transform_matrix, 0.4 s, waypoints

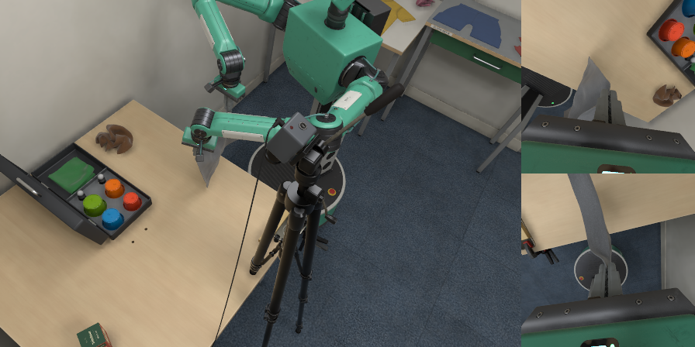R 502 -22 330, 0 0 -100, 28 -96 0, 2. L 696 74 282, 1 -23 -97, 72 -68 17, 2. Base. Camera 1129 855 1418, -41 -42 -81, -81 58 11
right matrix: 0.961 0.276 -0.004 0.502 0.276 -0.961 -0.005 -0.022 -0.005 0.003 -1.000 0.330; gripper: 0.002
left matrix: 0.698 0.716 0.008 0.696 0.697 -0.678 -0.234 0.074 -0.162 0.169 -0.972 0.282; gripper: 0.002
base: 0.000 0.000 0.000

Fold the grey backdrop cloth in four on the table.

right matrix: 0.952 0.306 -0.006 0.493 0.306 -0.952 -0.005 -0.023 -0.007 0.003 -1.000 0.312; gripper: 0.000
left matrix: 0.855 0.518 -0.016 0.698 0.513 -0.852 -0.107 0.063 -0.069 0.083 -0.994 0.291; gripper: 0.000
